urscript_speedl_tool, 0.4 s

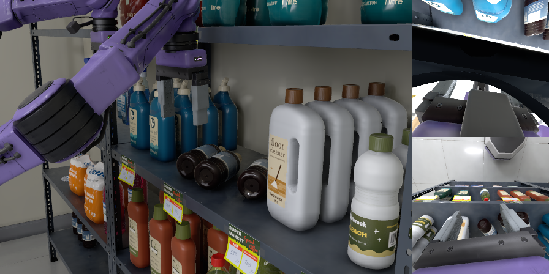R -43 154 846, 3 100 4, -68 -1 73, 86. L -267 121 1213, 0 100 0, 52 0 -85, 94. Camera 371, 0 23 97, 100 0 0

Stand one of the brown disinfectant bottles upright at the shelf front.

speedl(in_tool([-0.024, 0.065, 0.040, 0.00, -0.30, -1.07]), a=5) # right
rq_move(22) # right
speedl(in_tool([0.000, 0.000, 0.000, 0.00, 0.00, 0.00]), a=5) # left
rq_move(0) # left
